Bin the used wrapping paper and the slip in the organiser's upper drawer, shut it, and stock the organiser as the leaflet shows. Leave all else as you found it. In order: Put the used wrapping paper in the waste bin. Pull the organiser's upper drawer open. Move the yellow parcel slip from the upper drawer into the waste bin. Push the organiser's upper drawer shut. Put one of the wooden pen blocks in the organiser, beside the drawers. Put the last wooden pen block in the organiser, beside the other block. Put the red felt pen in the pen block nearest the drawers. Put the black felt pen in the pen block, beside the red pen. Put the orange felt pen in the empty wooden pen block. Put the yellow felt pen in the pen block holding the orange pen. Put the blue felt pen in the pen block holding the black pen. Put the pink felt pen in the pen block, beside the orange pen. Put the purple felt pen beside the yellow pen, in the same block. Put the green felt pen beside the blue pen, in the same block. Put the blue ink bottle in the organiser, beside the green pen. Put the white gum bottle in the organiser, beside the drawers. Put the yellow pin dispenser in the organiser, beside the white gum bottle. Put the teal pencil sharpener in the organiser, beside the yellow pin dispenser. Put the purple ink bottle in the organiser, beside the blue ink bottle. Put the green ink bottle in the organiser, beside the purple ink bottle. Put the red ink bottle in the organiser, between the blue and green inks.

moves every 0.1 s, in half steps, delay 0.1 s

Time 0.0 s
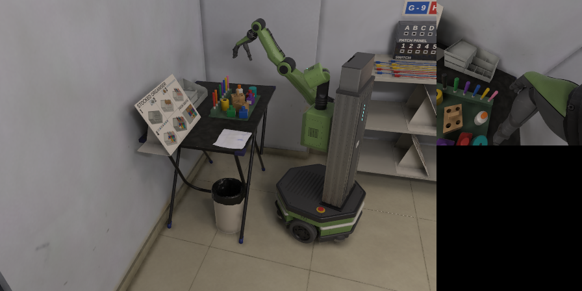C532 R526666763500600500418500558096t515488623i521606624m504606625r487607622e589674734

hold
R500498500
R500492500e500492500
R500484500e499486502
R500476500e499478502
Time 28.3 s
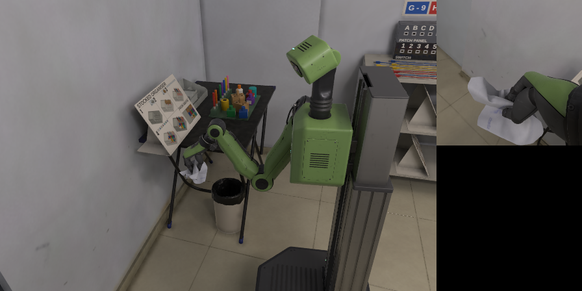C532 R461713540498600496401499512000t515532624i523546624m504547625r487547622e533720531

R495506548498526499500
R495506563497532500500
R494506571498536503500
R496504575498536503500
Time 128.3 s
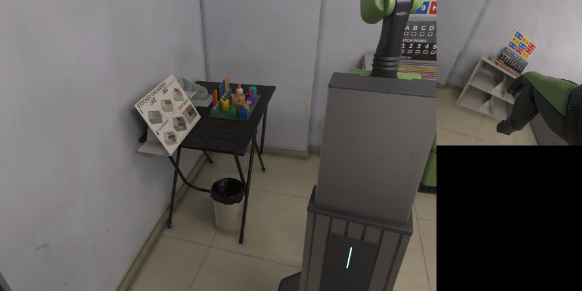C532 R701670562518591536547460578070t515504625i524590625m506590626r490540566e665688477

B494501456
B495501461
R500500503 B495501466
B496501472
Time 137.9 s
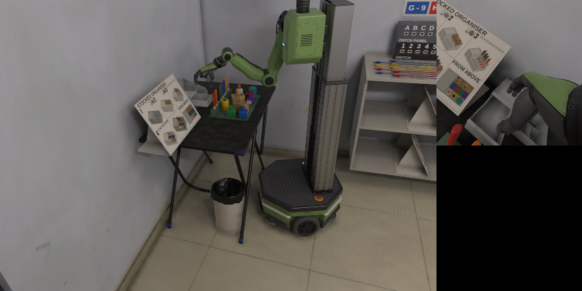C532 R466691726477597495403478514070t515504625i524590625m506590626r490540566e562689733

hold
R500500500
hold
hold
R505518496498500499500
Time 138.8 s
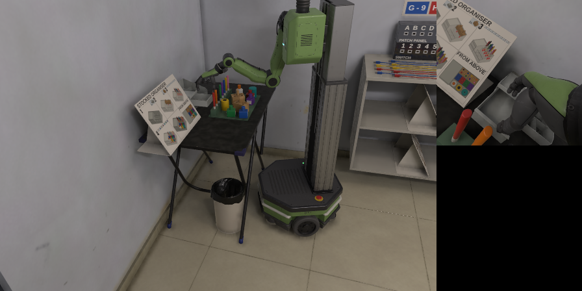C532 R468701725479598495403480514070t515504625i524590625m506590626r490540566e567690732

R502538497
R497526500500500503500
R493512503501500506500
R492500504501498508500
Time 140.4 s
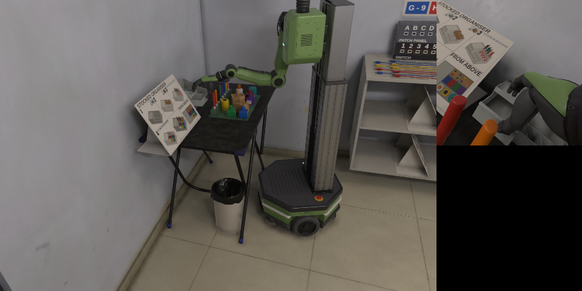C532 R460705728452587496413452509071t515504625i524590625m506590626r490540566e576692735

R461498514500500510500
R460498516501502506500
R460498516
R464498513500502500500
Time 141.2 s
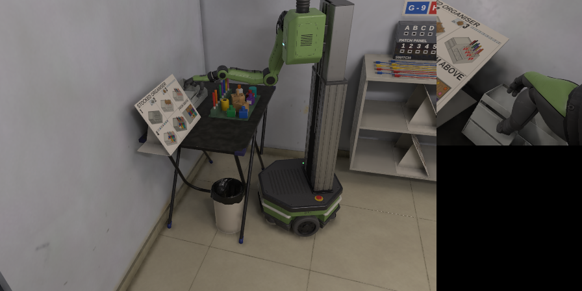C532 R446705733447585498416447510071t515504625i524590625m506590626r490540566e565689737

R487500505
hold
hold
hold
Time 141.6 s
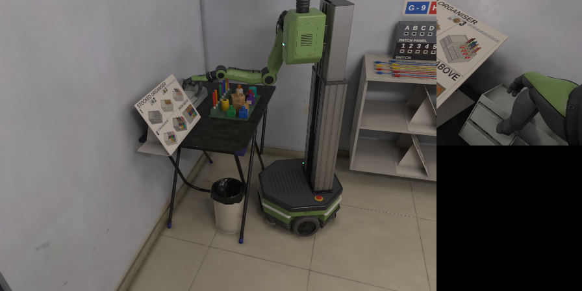C532 R444704733447585498416447511071t515503625i524590625m506590626r490540566e563688737

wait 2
R508484496t499500500i500490500m500492500
R516466494i500487500m500488500
R516448499502500501500i500487500m500488500
R512442511505500503500i500488500m500487500
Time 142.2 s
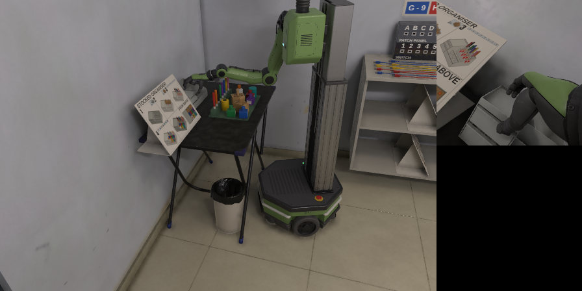C532 R446701733447584498416447511064t515503624i524581625m506583626r490540566e564689737

R510444541514500508500t501504500i499500500m500499499
R512454572524500515500t501512500i499498500m500498499r500500498
R514456588529498518500t500506500i500496500m500496500r501500500
R518456589533496519500t500511500i500495500m500496500r500500501
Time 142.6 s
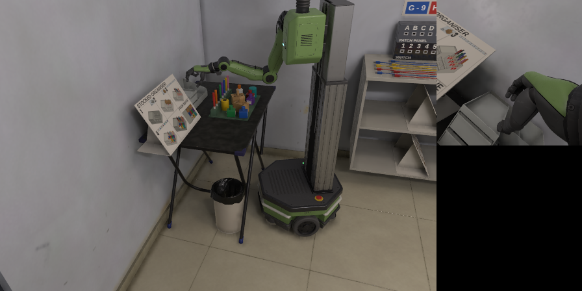C532 R448690741442581506419441506052t515508625i523574625m506575625r490540566e566688745

R518454582534494517500t500512500m500496500r500500501
R517454573534492517500t500512500i500499500
R516450560534488517500t500506499i500496499m500495499r500500499
R517450552534486517500t500502500i501500500m500499500r500500499
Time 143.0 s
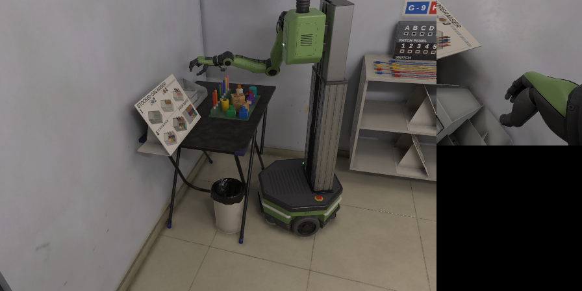C532 R452680759431569522427432487033t515522625i523569625m506569625r490540566e572682764

R517452542533484516500t500506499i500498500m500498500
R518452533532482513500t501513497i499495499m500496499r500500497
R518452523532482513500t499500500i500501500m500502500r500500501
R520456514532480510500t499495501m500503501
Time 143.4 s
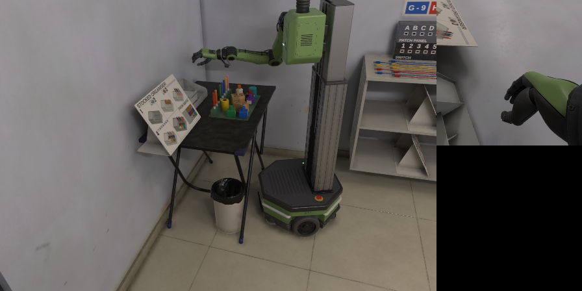C532 R455669768421555528438431462021t516529623i523566625m506566625r490540565e578672781

R520458507530478509500
R520460499529476508500
R520464492529474508500
R522470486528472505500
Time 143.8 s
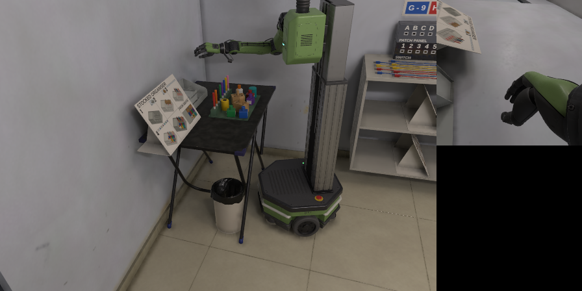C532 R459660770414543526451438438029t514525624i524568625m506569625r490540566e582659794

R523472482527472504500
R523474477528472502500
R524480473526470501500
R526484470524470500500
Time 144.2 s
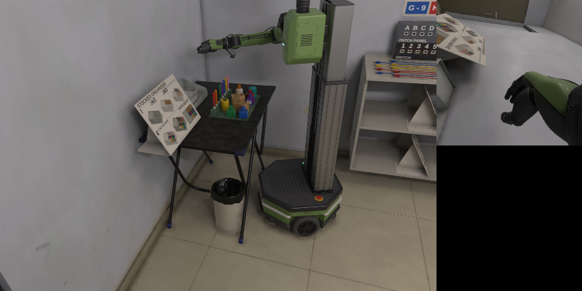C532 R464653766408536516467452419029t514525624i524568625m506569625r490540566e584644803

R529488466524468497500
R530490465522468496500
R531494463522468496500
R533498464521468495500
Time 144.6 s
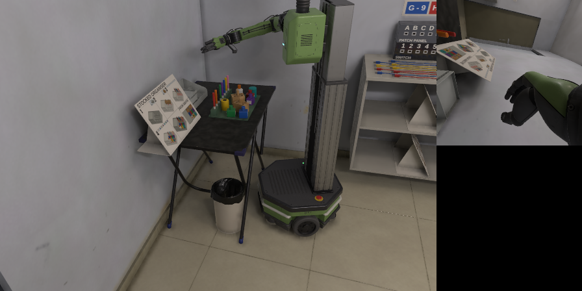C532 R469651758406535501487467406029t514525624i524568625m506569625r490540566e583628808

R535502464520466492500
R537504462519466491500
R539506462520466489500
R541508463518466488500
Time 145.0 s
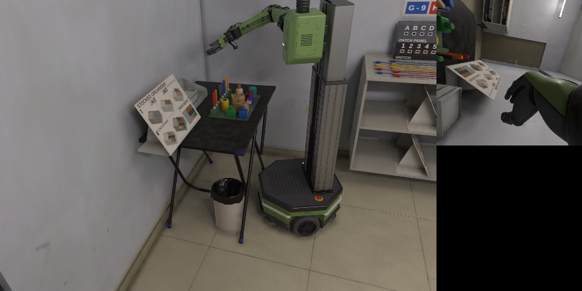C532 R477651750410540484509482402029t514525624i524568625m506569625r490540566e580612810

R543510464518466488500
R544512465516466487500
R548514467515466486500
R549514469514466483500
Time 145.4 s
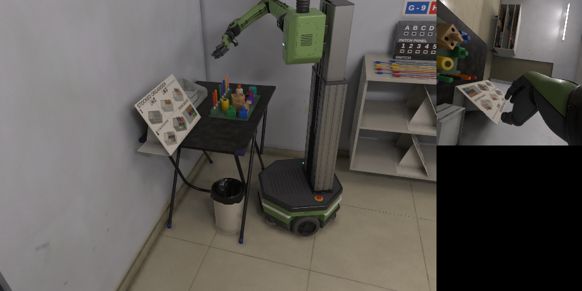C532 R486654742419550469532493405029t514525624i524568625m506569625r490540566e573597808

R551514470514466483500
R551514473514468483500
R552514475513468482500
R555514478514468480500
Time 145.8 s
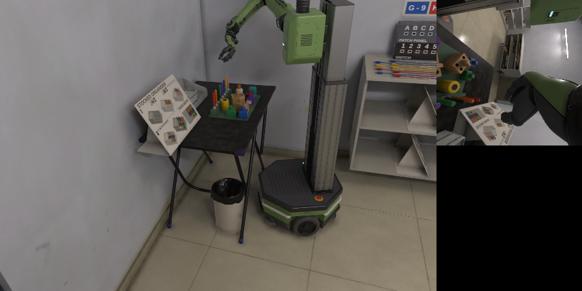C532 R497657735435563457553497415029t514525624i524568625m506569625r490540566e566585804

R557516479512468479500
R557516482512468479500
R558514484511468478500
R558512487511468478500
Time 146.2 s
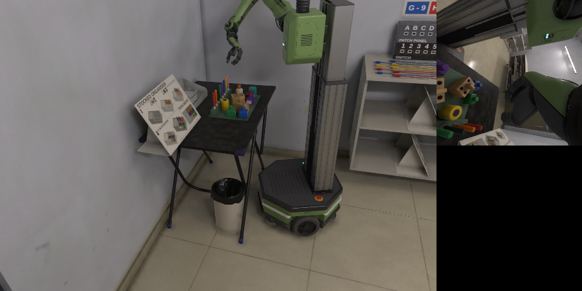C532 R510661730456575451571495430029t514525624i524568625m506569625r490540566e556575797

R555514488511470478500
R551514490511474478500
R543514494507480483500
R532512496504484488500
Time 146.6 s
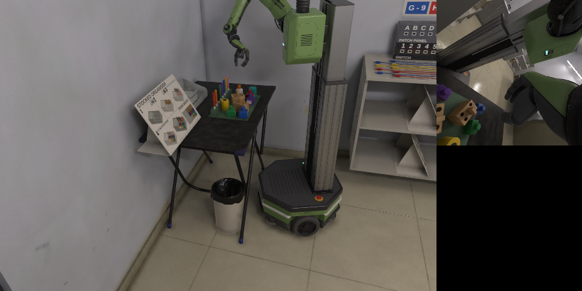C532 R522664727479584450583488445029t514525624i524568625m506569625r490540566e546569787

R518508498503492492500
hold
R500498500500500500500
hold
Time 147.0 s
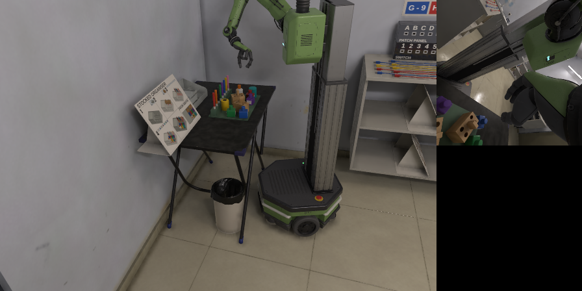C532 R527666727488586450586484451029t514525624i524568625m506569625r490540566e542568784

hold
B500500501
B500500511
B500500528
B500500545
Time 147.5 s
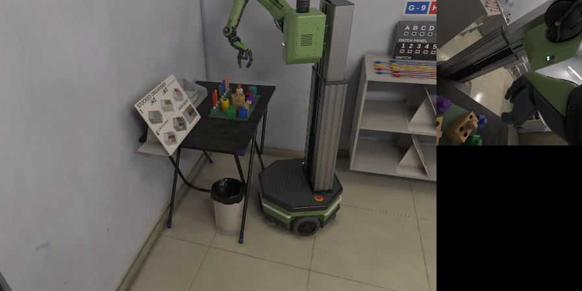C532 R526666726488586450586484452029t514525624i524568625m506569625r490540566e541568783

B500500553
B500500549
B500500534
B500500515
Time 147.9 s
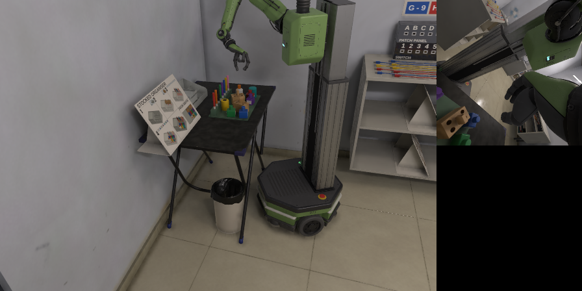C532 R521666714495586449592484464029t514525624i524568625m506569625r490540566e528568773

hold
hold
hold
hold
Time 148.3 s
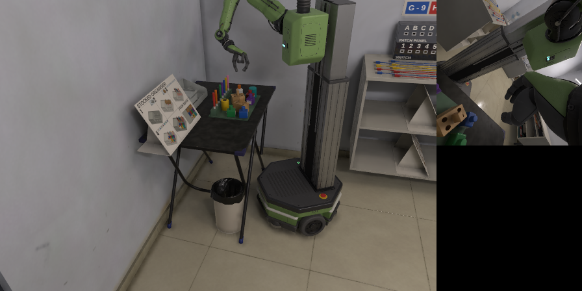C532 R520666712497586449593484467029t514525624i524568625m506569625r490540566e526568771

hold
R500508500e500508500
R500520500e500522500
R500534500e500536500
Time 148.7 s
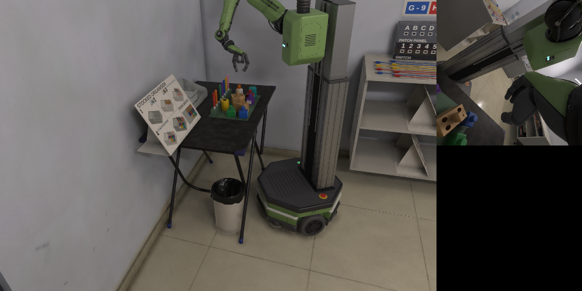C532 R520667712496586449593484467029t514525624i524568625m506569625r490540566e526569771

R500546500e498544499
R500556500e496550499
R498554499e496550499
R500550497e498546499
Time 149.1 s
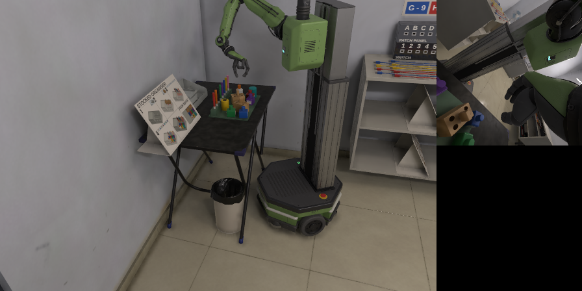C532 R521676712496586449593484466029t514525624i524568625m506569625r490540566e525578771

R500544497e500544500
R500546497e500546500
R498546499e500546500
R498546499e500546500
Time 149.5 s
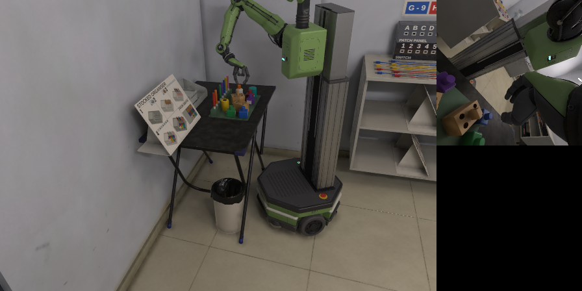C532 R521686712496586449593484466029t514525624i524568625m506569625r490540566e525588771

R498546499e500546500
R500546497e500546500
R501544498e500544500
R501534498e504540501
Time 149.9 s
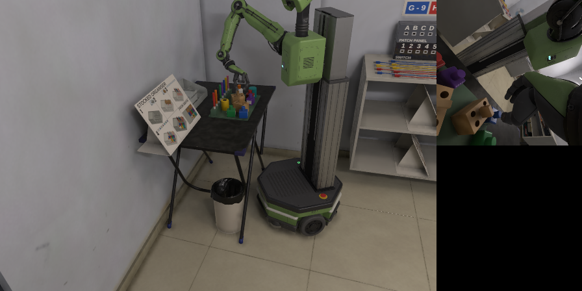C532 R520696712496586449593484466029t514525624i524568625m506569625r490540566e525598771

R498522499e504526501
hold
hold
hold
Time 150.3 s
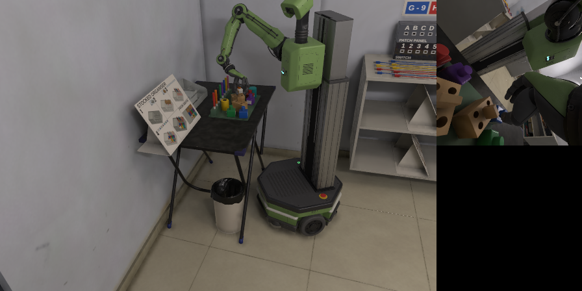C532 R520701712496586449593484466029t514525624i524568625m506569625r490540566e526603771

hold
R495482494500504503500
R489460487503510507500
R483440478506518512500
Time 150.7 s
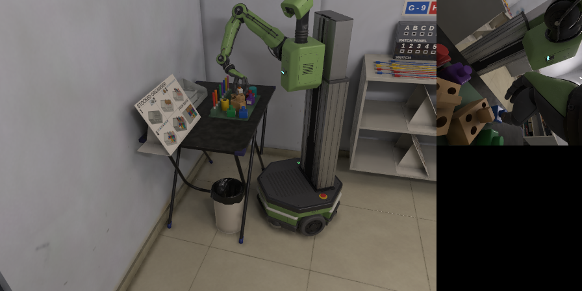C532 R520700712495586449593484466029t514525624i524568625m506569625r490540566e527602772

R480432473507524517500
R482428470506528519500
R484428471503530520500
R488432472499530519500
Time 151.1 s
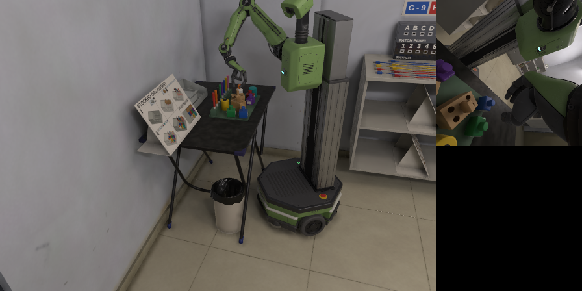C532 R515686707478587455587496451029t514525624i524568625m506569625r490540566e538593774

R492440477497528518500
R496452482495522514500e549488517
R498466486496514509500e528486512
R497482493497508505500
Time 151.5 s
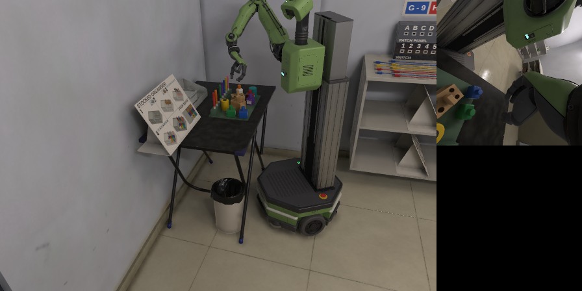C532 R513674702460583461575506435029t514525624i524568625m506569625r490540566e552589778

R500498497e502502504
R500498500e496496502
hold
hold
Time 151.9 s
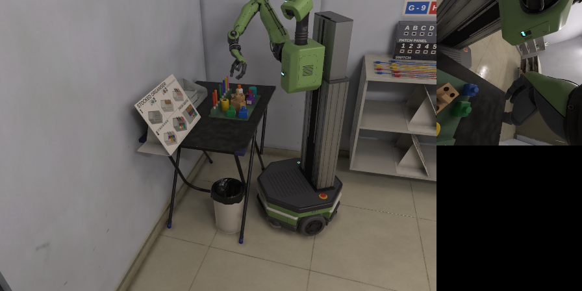C532 R512671702456581461573507432029t514525624i524568625m506569625r490540566e554588779

hold
hold
hold
hold
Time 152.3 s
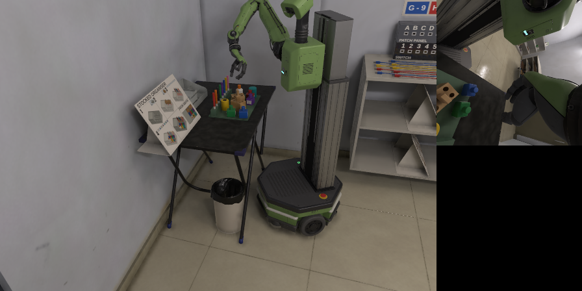C532 R512671702457581461573507432029t514525624i524568625m506569625r490540566e553588779

B500500490
B500500472
B500500454
B500500447
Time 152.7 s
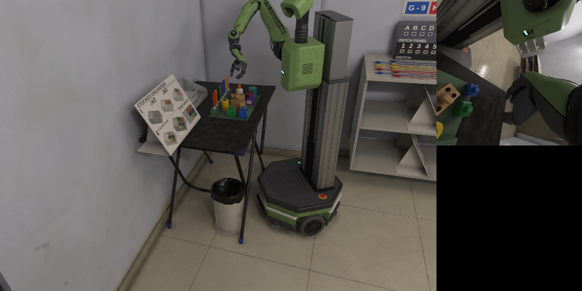C532 R513671704455581463571507430029t514525624i524568625m506569625r490540566e556587780

B500500450
B500500464
R498500499 B500500483
hold
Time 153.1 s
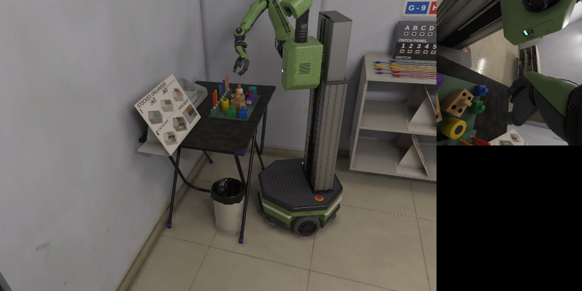C532 R517671718451581469560507421029t514525624i524568625m506569625r490540566e570588787

hold
hold
hold
hold
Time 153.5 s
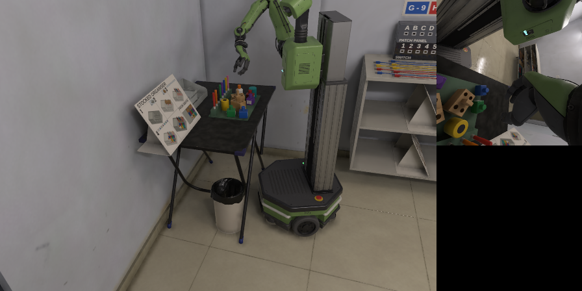C532 R517671718450581470560507420029t514525624i524568625m506569625r490540566e570588787

R500504500
R500514500e500514500
R500528500e502530501
R500542500e500542500
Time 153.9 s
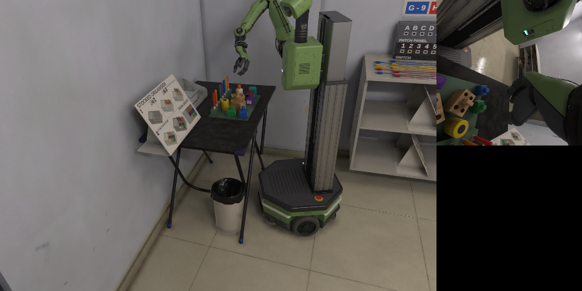C532 R517672718450581470560507420029t514525624i524568625m506569625r490540566e570588787

R500552500e494546501
R500554500e493548500
R500548500e497546500
R500544500e500544500
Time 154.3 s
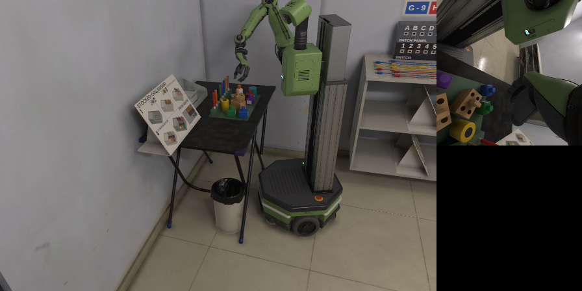C532 R517683718451581470560507420029t514525624i524568625m506569625r490540566e569598787

R500542500e500544500
R500544500e500544500
R500544500e500544500
R500542500e500542500
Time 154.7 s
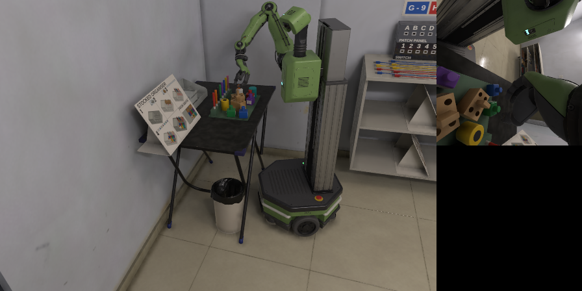C532 R517692718450581469560507420029t514525624i524568625m506569625r490540566e569607787

R502540501e503540500
R500532500e508540499
R500518500e510528500
hold
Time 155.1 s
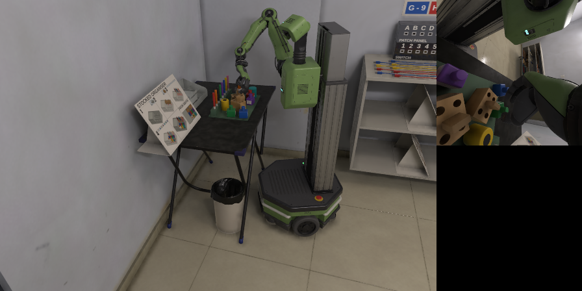C532 R517700718451581470560507420029t514525624i524568625m506569625r490540566e570616787

hold
hold
hold
hold
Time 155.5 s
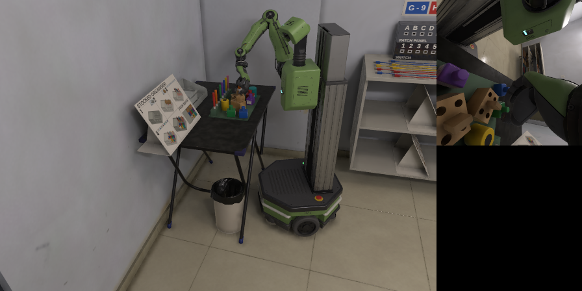C532 R517701718450581470560507420029t514525624i524568625m506569625r490540566e570618787

R501514498
R500526497
R498534499499498502500
R498534499
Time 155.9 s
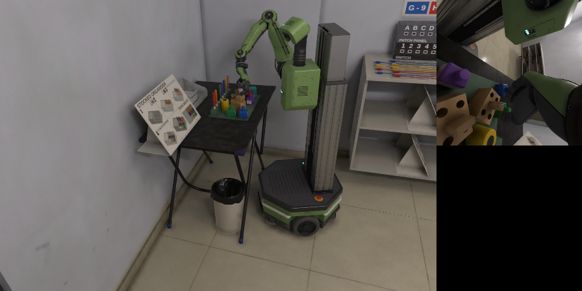C532 R517704718450581470560507420029t514525624i524568625m506569625r490540566e568618787

R500530500
R500524500
R500514500
hold
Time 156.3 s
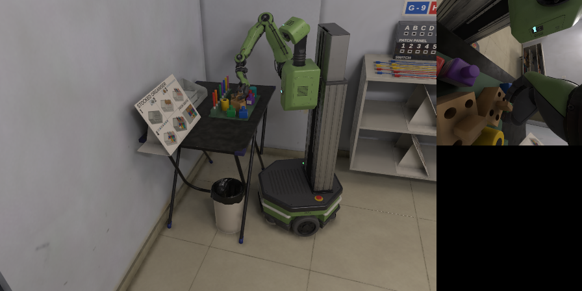C532 R516710718450581469561507421029t514525624i524568625m506569625r490540566e564622788

hold
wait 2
Rt501505500i500496500m500495500
hold
Rt500505500i500496500m500494500
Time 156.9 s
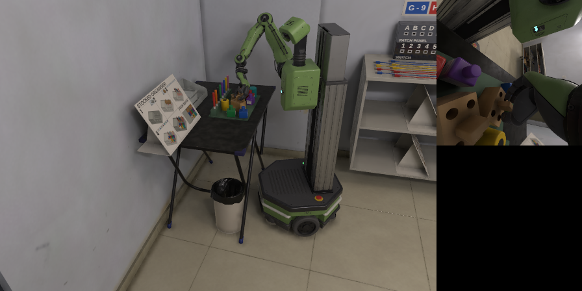C532 R517710718450581469561507421027t515526624i524568625m506568626r490540566e564622788

Rt500504500i500496500m500494500
Rt500504500i500496500m500494500
Rt500504500i500496500m500494500
Rt500504500i500496500m500499499
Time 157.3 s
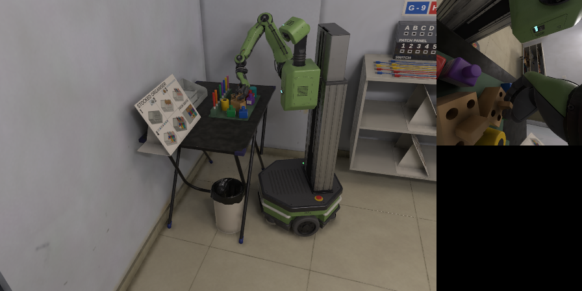C532 R517710718450581469561507421014t515532624i524562625m506560626r490540566e564622788

Rt500499500i500496500m500500499
Rt500499500i500496500
Ri500495500
Rt501508498i499498499m500497499r500500499
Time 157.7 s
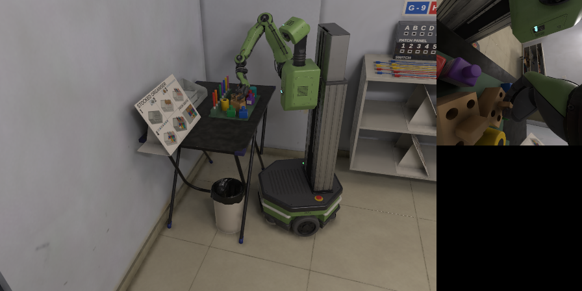C532 R517710718450581469561507421011t515532625i524557626m506559625r490540566e564622788

Rt502518494i498494497m499492497r500500497
Rt503527489i497489495m499488494
Rt503527489i497487495m499487494r500500497
R500490500i498486494r500500497
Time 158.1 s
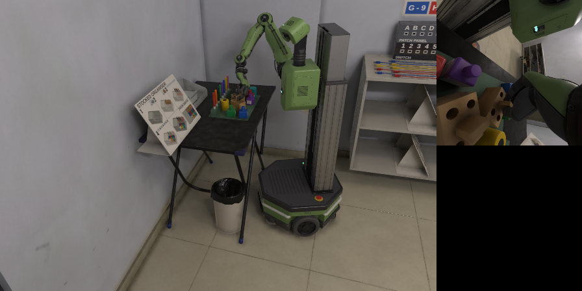C532 R517710718450581469561507421007t516536624i523557625m506558625r490540564e564622788

R500470500r500500497
R503454500t502525490r500500497
R503450500502502501500t502525489r500501497
R502464501
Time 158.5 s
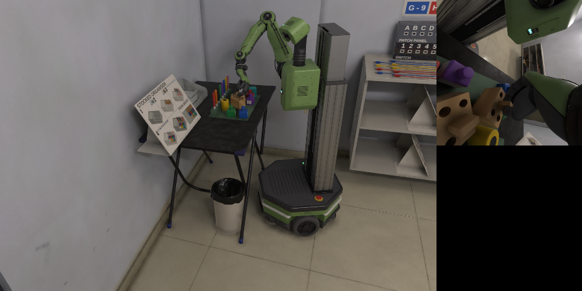C532 R517704718450581469561507421006t516536624i524557625m506558625r490540560e567619788

R500482500r500501498
hold
Rm499487493r500501498
hold
